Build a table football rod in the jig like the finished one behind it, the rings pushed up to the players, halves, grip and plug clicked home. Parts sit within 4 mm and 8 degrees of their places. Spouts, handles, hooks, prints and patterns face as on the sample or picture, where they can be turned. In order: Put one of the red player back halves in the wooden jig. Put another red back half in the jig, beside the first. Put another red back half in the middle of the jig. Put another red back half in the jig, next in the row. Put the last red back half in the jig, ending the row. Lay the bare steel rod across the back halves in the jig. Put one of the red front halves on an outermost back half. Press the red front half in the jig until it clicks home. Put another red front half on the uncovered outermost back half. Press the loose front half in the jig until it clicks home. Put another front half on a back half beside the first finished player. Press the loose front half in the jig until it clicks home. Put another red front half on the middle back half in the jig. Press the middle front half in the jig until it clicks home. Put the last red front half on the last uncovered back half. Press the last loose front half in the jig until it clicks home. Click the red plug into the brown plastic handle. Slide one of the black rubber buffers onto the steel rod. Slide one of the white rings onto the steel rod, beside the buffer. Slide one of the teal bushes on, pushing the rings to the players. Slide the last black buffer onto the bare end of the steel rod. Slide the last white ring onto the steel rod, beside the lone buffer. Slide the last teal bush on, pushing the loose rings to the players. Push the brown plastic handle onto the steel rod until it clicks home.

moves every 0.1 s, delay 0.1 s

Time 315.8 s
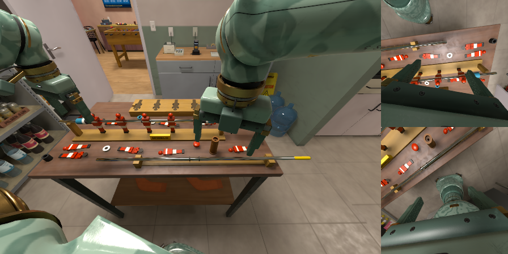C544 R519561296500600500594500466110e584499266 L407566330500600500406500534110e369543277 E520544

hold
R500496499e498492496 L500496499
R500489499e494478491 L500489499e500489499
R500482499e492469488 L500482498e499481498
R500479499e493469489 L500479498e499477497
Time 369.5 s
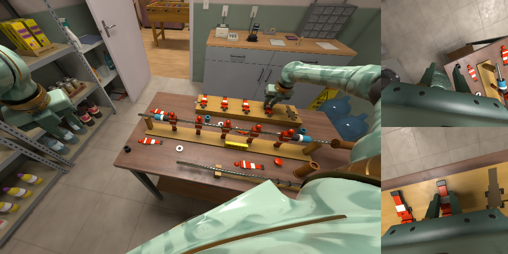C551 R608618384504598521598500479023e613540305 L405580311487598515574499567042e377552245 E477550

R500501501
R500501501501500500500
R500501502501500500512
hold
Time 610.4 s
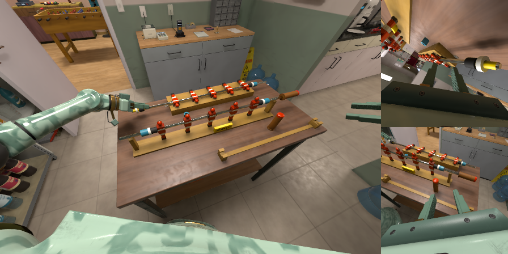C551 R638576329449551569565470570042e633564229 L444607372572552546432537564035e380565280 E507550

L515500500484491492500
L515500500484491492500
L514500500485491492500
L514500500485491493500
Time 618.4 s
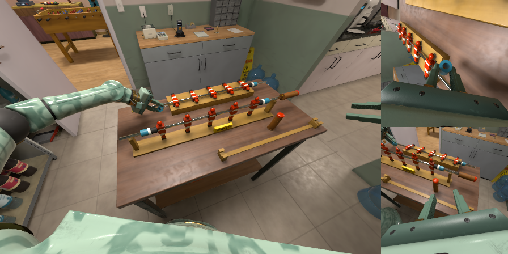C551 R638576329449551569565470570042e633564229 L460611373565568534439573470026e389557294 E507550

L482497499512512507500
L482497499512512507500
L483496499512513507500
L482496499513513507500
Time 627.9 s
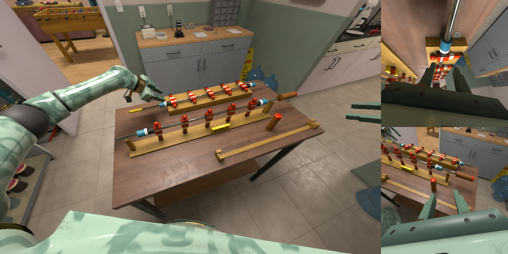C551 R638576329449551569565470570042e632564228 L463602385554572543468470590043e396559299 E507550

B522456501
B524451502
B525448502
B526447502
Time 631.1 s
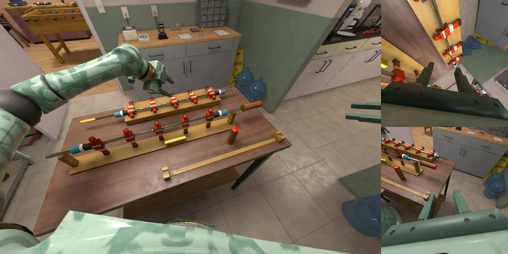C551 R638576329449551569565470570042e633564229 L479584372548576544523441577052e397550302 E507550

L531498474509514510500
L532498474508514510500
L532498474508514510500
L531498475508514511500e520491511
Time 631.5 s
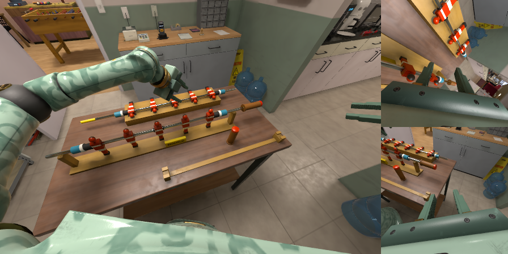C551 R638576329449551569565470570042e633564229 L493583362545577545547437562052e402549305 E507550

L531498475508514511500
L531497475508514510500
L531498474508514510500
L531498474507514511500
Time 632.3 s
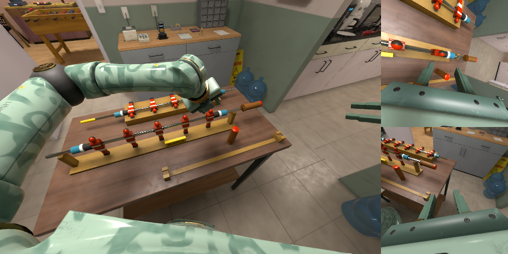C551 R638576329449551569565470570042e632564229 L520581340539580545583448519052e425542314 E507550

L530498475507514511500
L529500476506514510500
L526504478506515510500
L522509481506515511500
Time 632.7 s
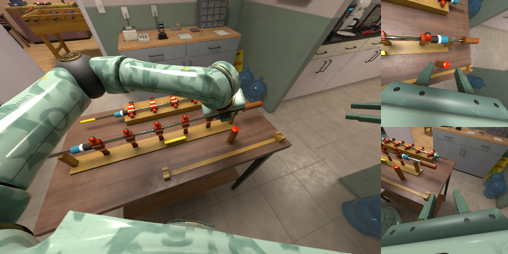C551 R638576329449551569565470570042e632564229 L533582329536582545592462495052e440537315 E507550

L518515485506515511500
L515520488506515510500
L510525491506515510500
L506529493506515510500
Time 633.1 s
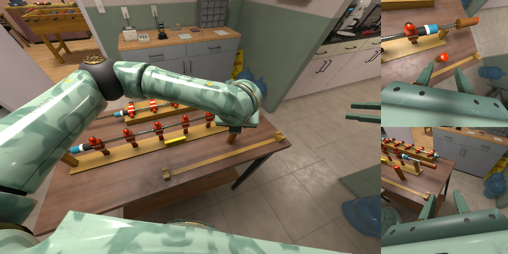C551 R638576329449551569565470570042e632564229 L541589323532583545594479471052e452538314 E507550

L503533496505515510500
L501533498504513509500
L499527500504510507500
L499518499503507504500
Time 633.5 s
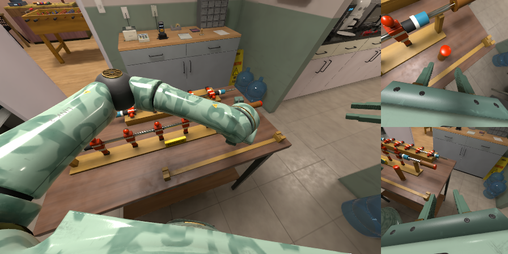C551 R638576329449551569565470570042e633564229 L542603322529585545588495452052e456545313 E507550

L499509499501504502500
hold
hold
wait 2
L502504506500499500500
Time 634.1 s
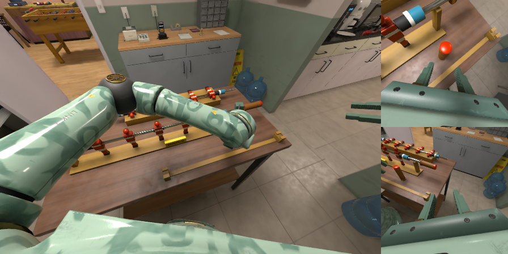C551 R638576329449551569565470570042e633564229 L542606322529585545585499447052e457547312 E507550

L505509513500499501500
L507513519500499501500
L509515522500499501500
L509514519
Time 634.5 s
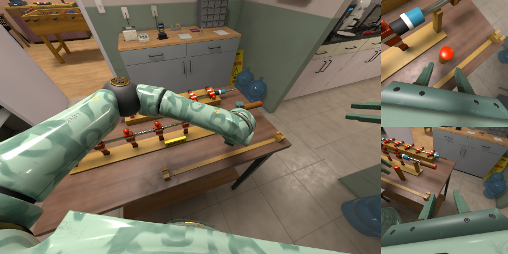C551 R638576329449551569565470570042e632564229 L544610327527585545586500449052e459550312 E507550

L508511514
L506507509
L503504506
hold
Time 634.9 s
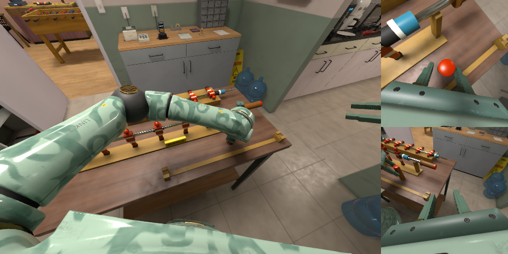C551 R638576329449551569565470570042e632564229 L547615334527585545586500449052e462553310 E507550

L500500500
hold
L500500500500500500460
hold
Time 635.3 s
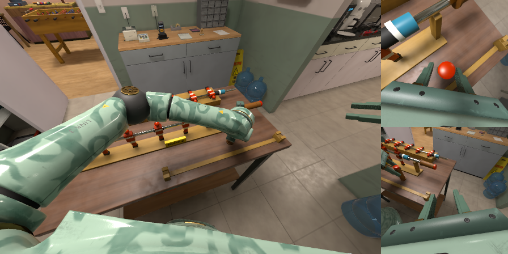C551 R638576329449551569565470570042e633564229 L548616335527585545586500449052e462554310 E507550

hold
hold
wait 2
L500490499
L500480499
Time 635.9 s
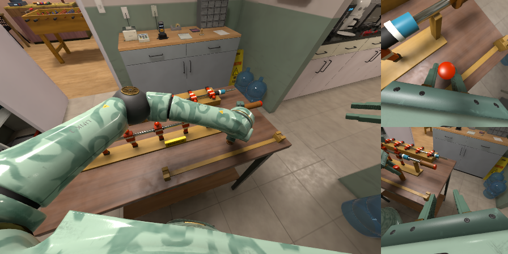C551 R638576329449551569565470570042e633564229 L548616335527585545586500449031e462554310 E507550

L499469500
L499463500
L499466500
L500473500
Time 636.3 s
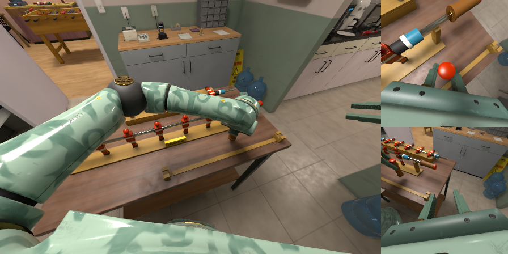C551 R638576329449551569565470570042e633564229 L548604334527585545586500449031e461547311 E507550

L500485500
hold
hold
hold
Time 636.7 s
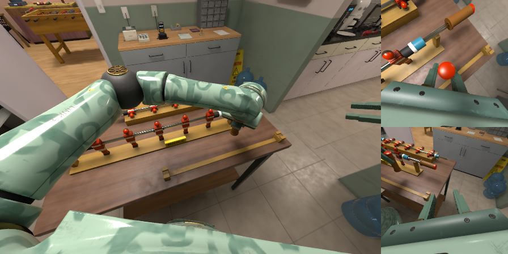C551 R638576329449551569565470570042e633564229 L548597335527585545586500449031e461543312 E507550

B499502500
B496508500
B492517500
B487526500
B483534500
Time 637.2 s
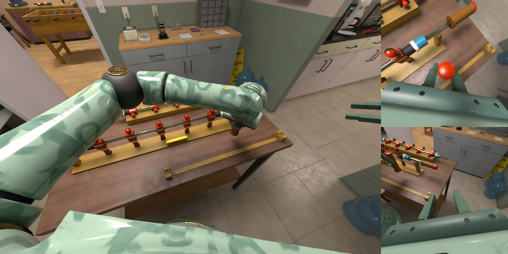C551 R638577329449551569565471570042e631564229 L547597334526585545586500449031e460543311 E507550

B480541500
B478546500
B477549500
B475551500
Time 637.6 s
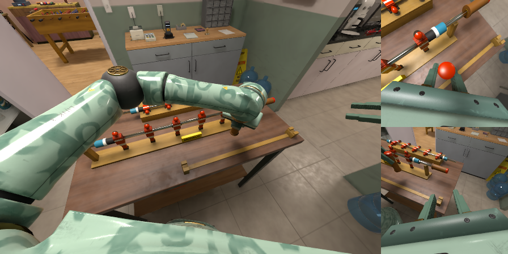C551 R638576329449551569565470570042e632564229 L548597334527585545586500449031e461543312 E507550

B475551499
B476549499
B478546500
B480541500
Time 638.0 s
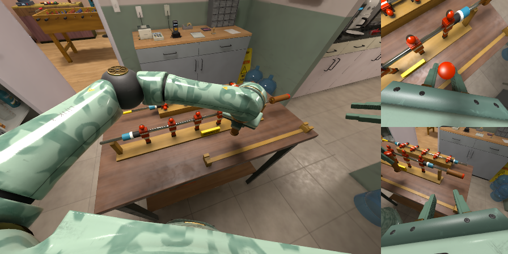C551 R638576329449551569565470570042e633564229 L548597335527585545586500449031e462543312 E507550

B484534500
B487526500
B491517500
B496509500
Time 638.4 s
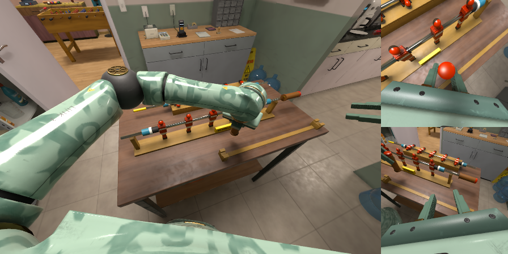C551 R638576329449551569565470570042e633564229 L548597335527585545586500449031e462543312 E507550

hold
hold
hold
hold
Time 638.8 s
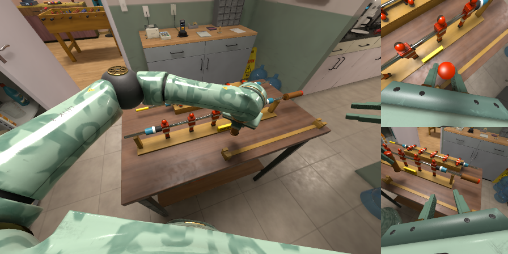C551 R638576329449551569565470570042e632564229 L548597334527585545586500449031e461543311 E507550

hold
hold
hold
hold
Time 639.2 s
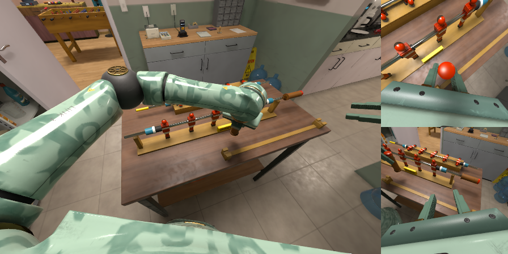C551 R638576329449551569565470570042e633564229 L548597334527585545586500449031e461543312 E507550

hold
L500489500500498498500
L500478500499495495500
L498465500498491492500
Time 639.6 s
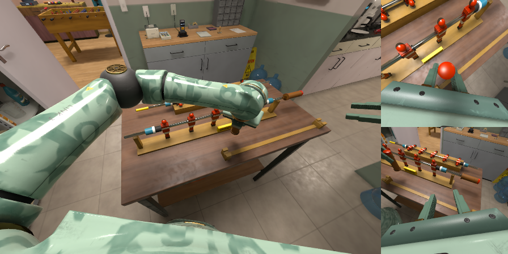C551 R638576329449551569565470570042e632564229 L548594335528585545587498451031e461542312 E507550

L495456501497488490500
L488456503496487488500
L479463505496487487500
L467474508496487487500
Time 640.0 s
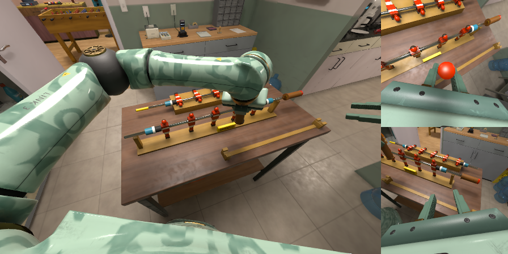C551 R638576329449551569565470570042e632564229 L544577336533582547592481467031e455534313 E507550

L457485509495487487500
L450494511495487487500
L447499512494487488500
L446502512494488488500
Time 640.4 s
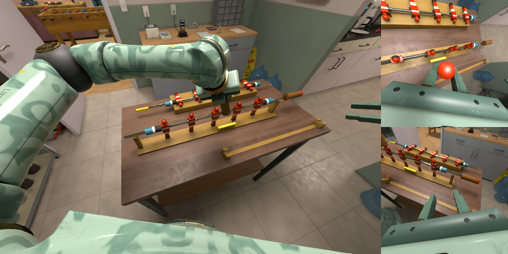C551 R638576329449551569565470570042e633564229 L525571340540578548591461487031e435533315 E507550

L445502512494488488500
L444502512494488488500
L445502512494488487500
L446502512494489487500
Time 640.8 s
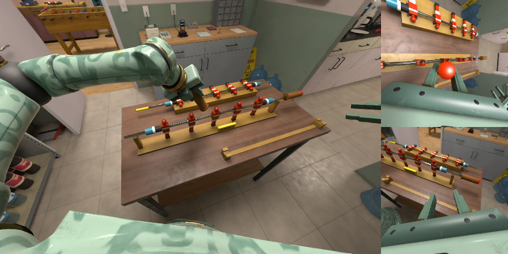C551 R638576329449551569565470570042e633564229 L502571345546574549583444507031e409538309 E507550

L446501512494489487500
L445501512493489487500
L446501512493489488500
L447501512493490488500
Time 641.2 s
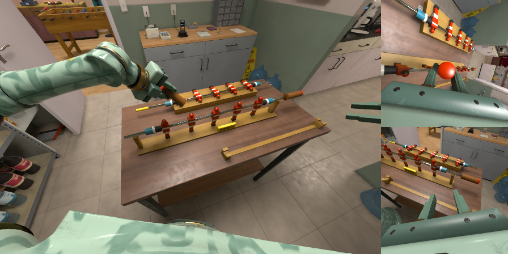C551 R638576329449551569565470570042e633564229 L478572350552569550568431526031e387544295 E507550

L447501512493490487500
L446501512492490487500
L446501512492490487500
L446501513492490487500
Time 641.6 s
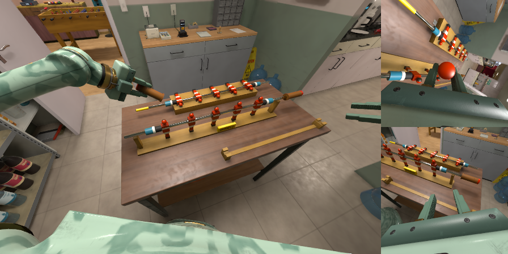C551 R638576329449551569565470570042e633564229 L455573356557565551548424543031e374544279 E507550

L446501512492490487500
L446501512492491487500
L446502512491491487500
L449505511491491487500
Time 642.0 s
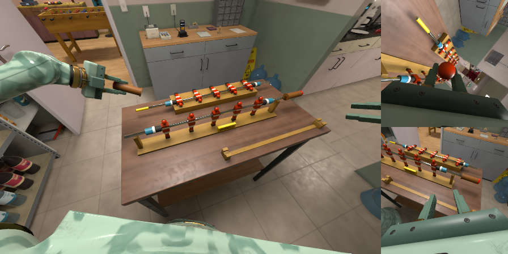C551 R638576329449551569565470570042e633564229 L431573361562559552526422557031e367543268 E507550

L453510510490491486500
L461519509490491486500
L470529507490491486500
L483540504490492486500e503508505
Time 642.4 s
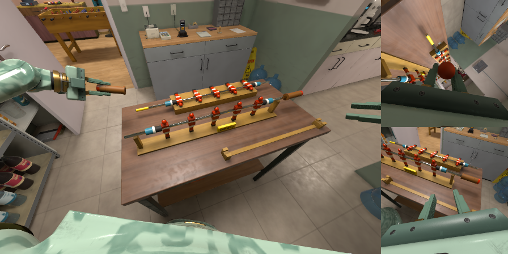C551 R638576329449551569565470570042e633564229 L412579365567553552502429570031e366545265 E507550

L492547502490492486500e505515508
L498549501490492487500e507524507
L500549499490493489500e509532506
L501537499493495491500e509531503
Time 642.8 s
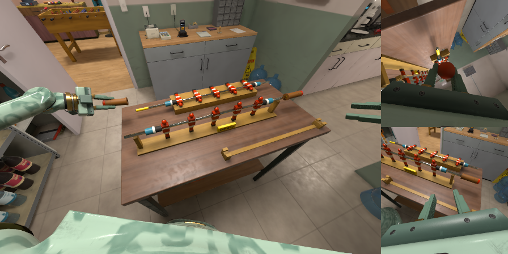C551 R638576329449551569565470570042e633564229 L409600366571547552480442579031e369552268 E507550

L500526499495497494500e507523502
L500513499
L501503499499499499500
hold
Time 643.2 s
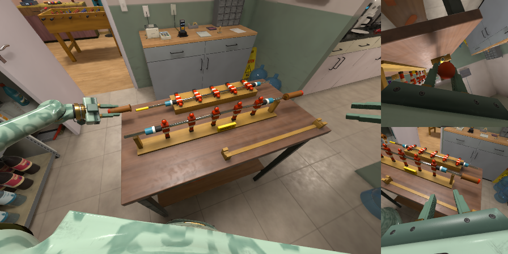C551 R638576329449551569565470570042e633564229 L409609366572545552473449582031e372561269 E507550

hold
hold
hold
hold
L499507503501500500500
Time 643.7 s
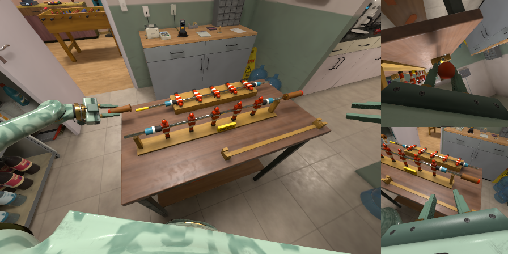C551 R638576329449551569565470570042e633564229 L409609366572545552472449582031e371561269 E507550

L499515507e510517507
L500520510501500500500e514523509
L500521510e516523510
L504515508
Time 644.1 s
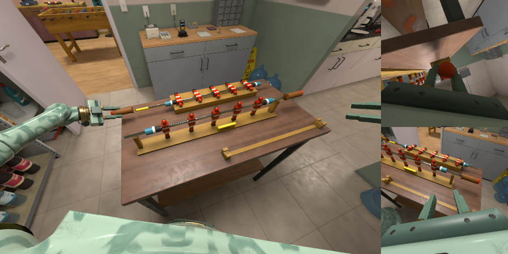C551 R638576329449551569565470570042e633564229 L409616369573544553473448581031e375567271 E507550

L508506505501499501500
L511501504
L511500503e504506501
L510500503e505507501
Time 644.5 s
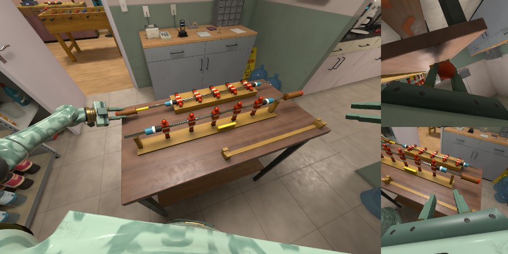C551 R638576329449551569565470570042e633564229 L412619372572544554473447580031e379571274 E507550

L507500502e503505501
L504499501
L502499500
hold
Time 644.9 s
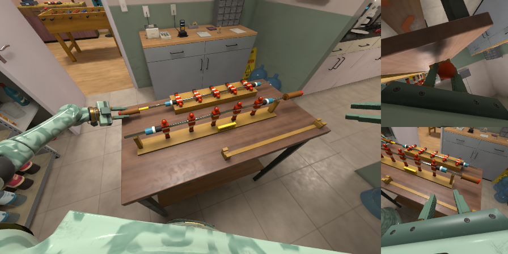C551 R638576329449551569565470570042e633564229 L415619373572544554472447580031e380574274 E507550

hold
L508499503
L517499507e508508505
L523500509
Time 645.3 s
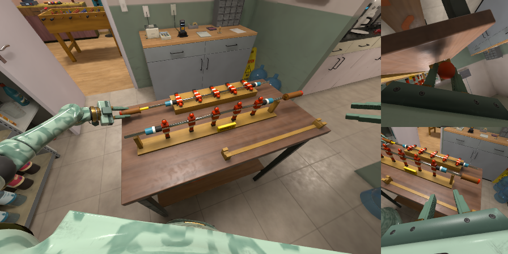C551 R638576329449551569565470570042e633564229 L418619374572544553473447580031e380574274 E507550

L524499509
L521499508500501500500
L517499506
L513500504
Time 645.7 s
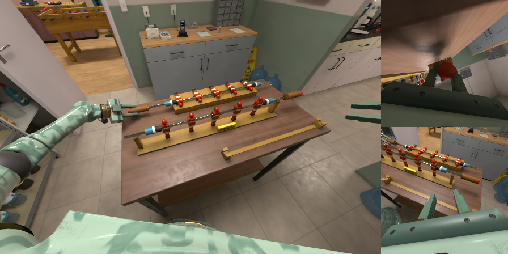C551 R638576329449551569565470570042e633564229 L426619377572545553473447581031e384577278 E507550

L516499504
L519499505
L523499506
L526500507
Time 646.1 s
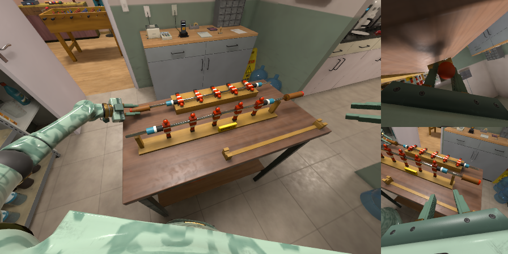C551 R638576329449551569565470570042e634564229 L429619378571546553473447581031e386577279 E507550

L528500508
L504499501500500501500 B500500500
hold
L504501502500500500500
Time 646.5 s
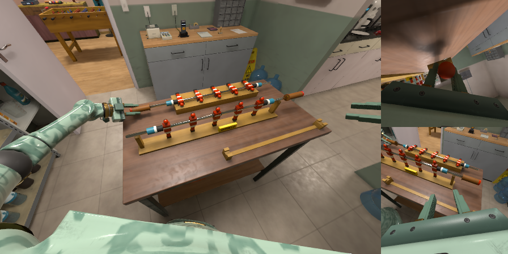C551 R638576329449551569565470570042e633564229 L428618378571546554473447581031e385576278 E507550

hold
hold
hold
L505499501
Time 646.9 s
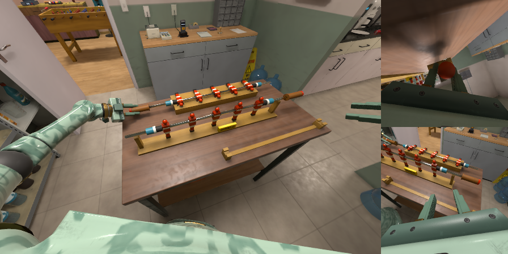C551 R638576329449551569565470570042e633564229 L428619378571546553473447581031e385577278 E507550

L503499500
L502500500
L501500500
hold
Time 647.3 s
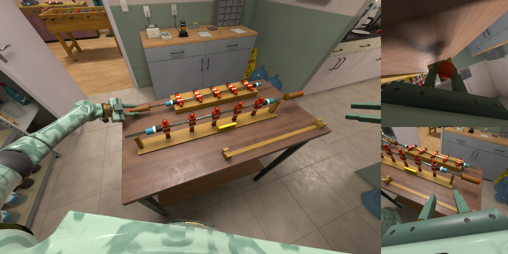C551 R638576329449551569565470570042e633564229 L427619378571546553473447581031e385577278 E507550

L499499499
L497499499
hold
L497499499
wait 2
L496500497500501499500
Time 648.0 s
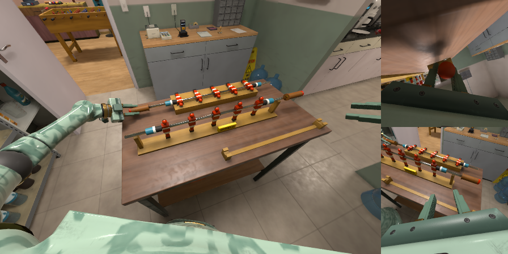C551 R638576329449551569565470570042e632564229 L427619378571546553473447581031e385577278 E507550

L494500496
L492499496501501499500
L491499496
hold
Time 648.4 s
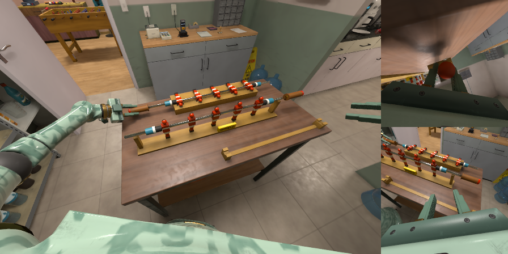C551 R638577329449551569565471570042e632564229 L426619377571545554473447580031e384577277 E507550

hold
L492499496
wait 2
L494499497
L496499498
L497499498
